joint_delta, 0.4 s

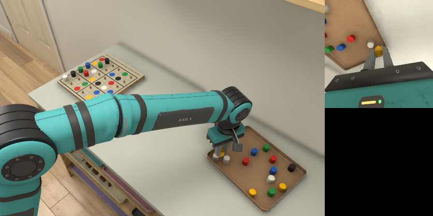R joints -1 15 96 0 69 -85, 794 15 80, 0 -1 -100, -100 6 0, 20. Camera 364 -394 886, 31 61 -73, 89 -45 0

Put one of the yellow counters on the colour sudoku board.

R411460554507488592492
